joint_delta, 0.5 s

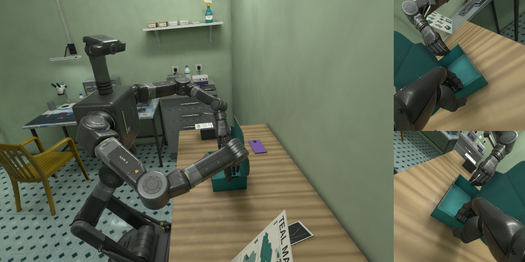R joints 61 37 -56 78 97 -80 -63, 500 -159 935, 1 2 -100, -6 100 2, 22, tips 15 28 124, 21 65 125, 4 65 124, -12 67 121, -27 69 109. L joints 87 39 -100 87 117 -50 -52, 482 96 936, 1 -2 -100, -6 100 -2, 23, tips 15 -27 124, 21 -64 125, 4 -66 125, -13 -67 122, -28 -69 109. Torso joints 334. Base. Camera 436 -947 1548, -6 90 -44, 100 3 -8

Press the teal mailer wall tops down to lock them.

R514563509556518506575536t500481500i499520500m500522501r500517501l500519500 L573579450609449541647534t500518500i501478500m501482500r500485500l500483500 T498
